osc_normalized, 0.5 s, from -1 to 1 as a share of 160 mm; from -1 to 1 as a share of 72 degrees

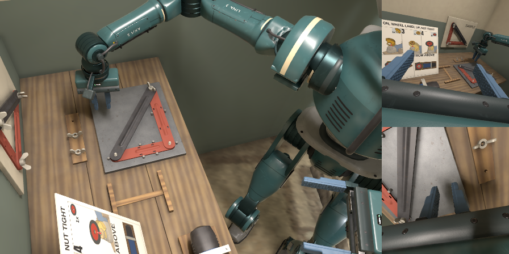R 343 -623 903, 1 2 -100, 74 -67 0, 24. L 400 -18 1139, 44 -89 -9, -90 -44 4, 110. Base. Camera 738 -83 1679, -52 -30 -80, -60 79 9

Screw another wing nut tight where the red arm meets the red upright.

[0.384, -0.065, -0.056, -0.008, 0.002, 0.787, 0.56, 0.000, 0.000, 0.000, 0.000, 0.000, 0.000, -1.00, 0.000, 0.000, 0.000]
